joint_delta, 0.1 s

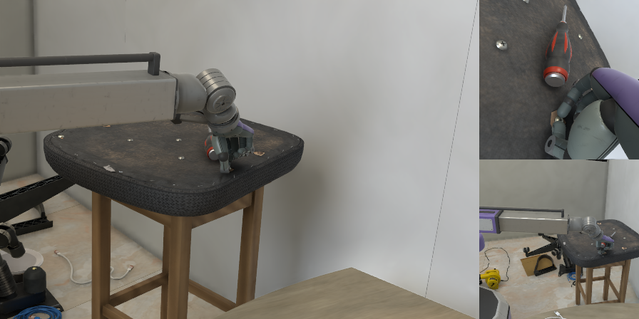R joints -51 88 311 23 -56 -54, 557 728 196, 16 1 -99, -8 100 0, 0, tips 17 37 104, 20 57 103, 6 35 83, -8 31 75, -18 32 67. Torso joints 431. Camera 964 -712 783, -24 90 -35, 96 28 7

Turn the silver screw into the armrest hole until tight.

R479498487355549832500t501503498i501496498m500499496r500499496l501499497
